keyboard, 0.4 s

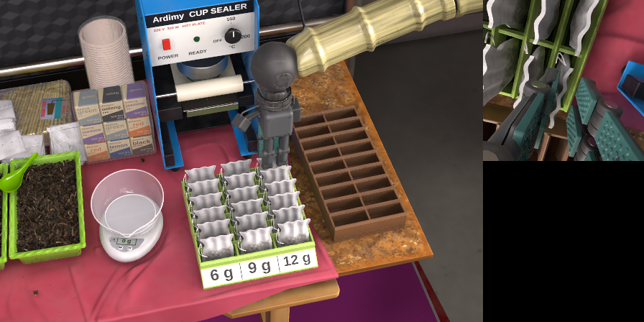R 37 1178 1074, -1 100 1, -22 -1 98, 20. Base. Camera 1274, -2 74 67, 100 2 0

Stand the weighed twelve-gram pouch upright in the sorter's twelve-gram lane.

> a19 r73 s25 z39
